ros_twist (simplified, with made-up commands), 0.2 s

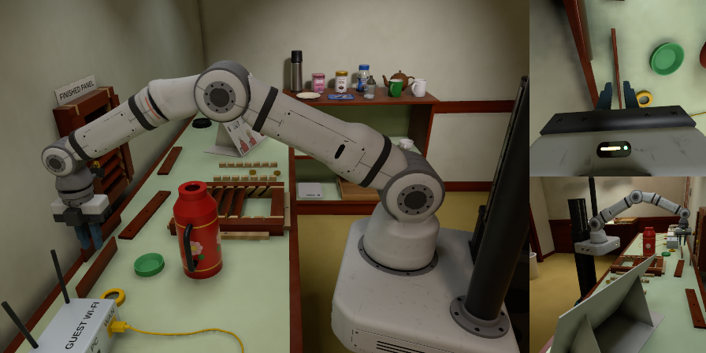R 738 174 891, 0 0 -100, -96 -27 0, 20. Base. Camera 106 694 1401, 31 -84 -44, -94 -33 -3

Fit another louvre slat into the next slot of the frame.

twist: {linear: {x: -0.006, y: 0.007, z: -0.131}, angular: {x: 0.00, y: 0.00, z: 0.00}}
gripper: {position: 0.018}
cmd_vel: {linear: {x: 0.000, y: 0.000}, angular: {z: 0.00}}
